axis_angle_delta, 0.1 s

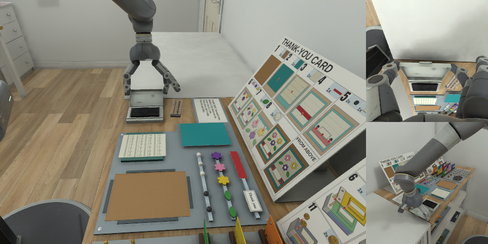R 598 120 34, -7 -22 -97, 93 -37 2, 123, tips 0 -78 176, 30 117 163, 0 68 178, -30 117 164. Base. Camera 373 -653 436, 36 73 -57, 90 -43 2

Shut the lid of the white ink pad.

position: -0.1 -0.1 0.5; rotation: -0.96 0.29 0.00 1.0; gripper: 10.8; thumb: 0.0 0.4 0.0; index: 0.0 -0.6 0.5; middle: 0.0 -0.4 0.0; ring: 0.0 -0.5 0.4
base: 0.0 0.0 0.0
